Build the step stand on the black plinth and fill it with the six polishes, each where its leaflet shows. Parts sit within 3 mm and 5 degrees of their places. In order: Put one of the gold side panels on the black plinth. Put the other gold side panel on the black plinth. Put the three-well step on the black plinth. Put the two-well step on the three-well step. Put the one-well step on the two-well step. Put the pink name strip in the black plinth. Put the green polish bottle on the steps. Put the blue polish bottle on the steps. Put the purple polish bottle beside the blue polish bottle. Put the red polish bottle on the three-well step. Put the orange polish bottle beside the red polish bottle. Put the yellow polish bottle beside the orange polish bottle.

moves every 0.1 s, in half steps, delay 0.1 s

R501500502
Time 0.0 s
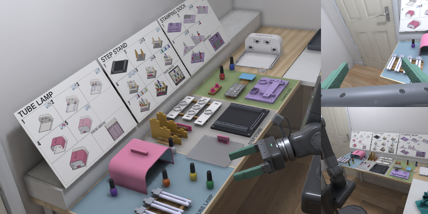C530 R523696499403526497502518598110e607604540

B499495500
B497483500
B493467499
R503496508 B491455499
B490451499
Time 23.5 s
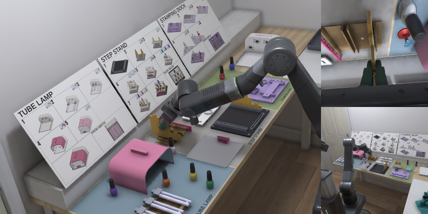C530 R471746639449580532446500416004e578658587

R574488511
R590496516
R599496518
R602496518
R602496518
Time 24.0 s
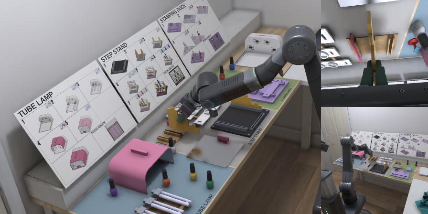C530 R493744642449580532446500416004e595649586

R602498518
R602496518
R603496517
R600496517
R589498515
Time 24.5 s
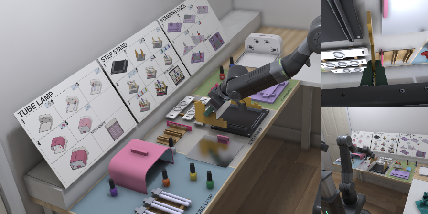C530 R521743647449580532446500416004e614644584

R573502512
R547510508
R523518505
R508514501
hold
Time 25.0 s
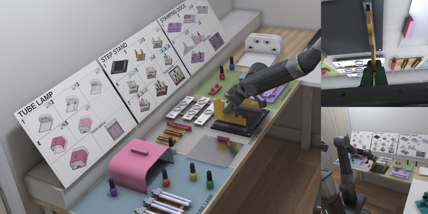C530 R535746650449580532446500416004e619643583

hold
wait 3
R499498498
hold
R500500500
R500500500
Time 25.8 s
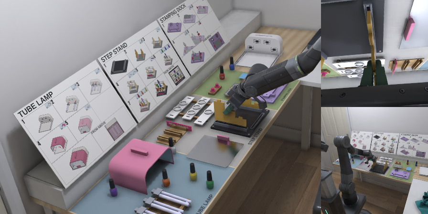C530 R534746650449580532446500416004e619643583

hold
hold
R502504499500498500500
R502508499
R503510500
R501510502
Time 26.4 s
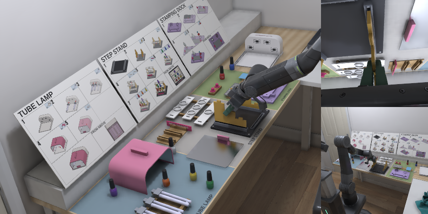C530 R534747650449580532447500415004e618643583

R500512500
R502512499
R500512500
R500510500
R502510499
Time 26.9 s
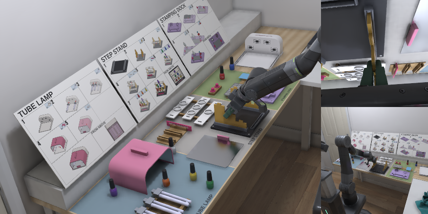C530 R534751650449580532447500415004e616643584

R502506499
hold
hold
R500500500500500500516
hold
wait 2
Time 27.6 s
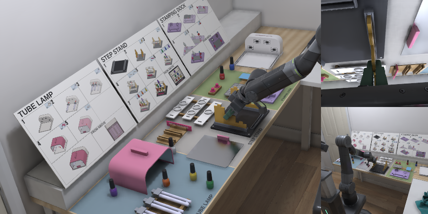C530 R535752650449580532447500415014e615643585

hold
hold
hold
hold
R508488494
R516472488
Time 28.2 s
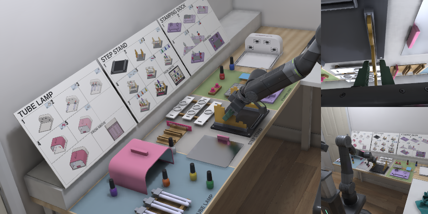C530 R535752650449580532447500415020e616643584

R527448483
R528434485500500500517
R516436498
R497448520
R479466550
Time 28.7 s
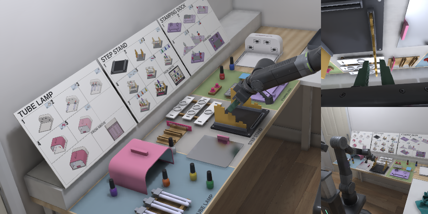C530 R540737648449580532447500415024e628641578

R468478575
R464486590500502500500
R460488592
R452500588
R445514581502502499500
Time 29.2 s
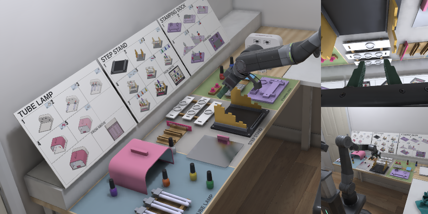C530 R530732669449580532446499416037e613644591

R440534570
R436546558
R435554547
R441552537
R457542526
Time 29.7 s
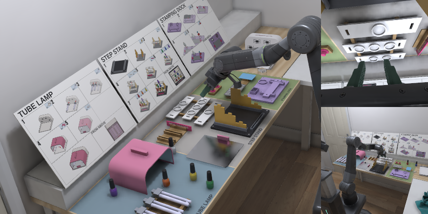C530 R513744686450581532446500416037e594654606

R476528515
R491512504
R497502500
hold
hold
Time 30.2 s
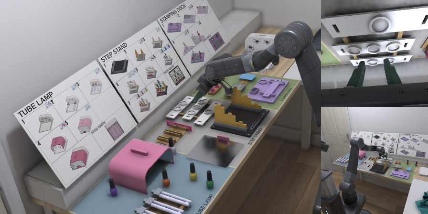C530 R508749690450580533445500416037e590657609

hold
hold
R503498498
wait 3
R496510501
R491524504
R489536508498498501500
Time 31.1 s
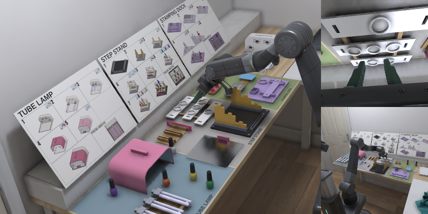C530 R507751690450580533445500416037e589658610

R490536507
R495530503
R497520500
R502508499
R502502499
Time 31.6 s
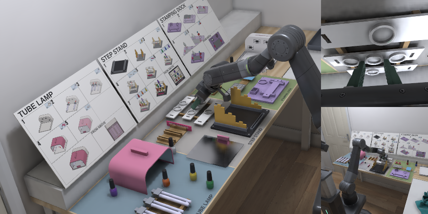C530 R505759691449580532446499416037e585661613

hold
R500498497500500500463
hold
R502498499
hold
hold
